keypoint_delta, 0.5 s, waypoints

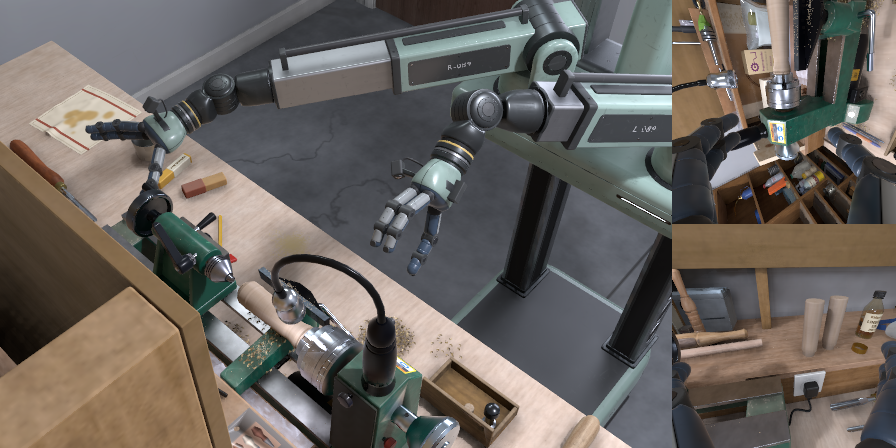R -419 946 1012, -78 20 -59, -61 -4 79, 126, tips 0 -101 127, 12 100 130, -12 102 129. L 85 849 718, -49 50 -72, 43 85 30, 98, tips 0 58 146, 12 -57 147, -12 -57 147. Camera 1222, -1 74 68, 100 1 0

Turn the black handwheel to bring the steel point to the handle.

R457482454502500500501502499t500497498i500502498m500500500 L501500501501503501497496498t500500500i500501500m500500500
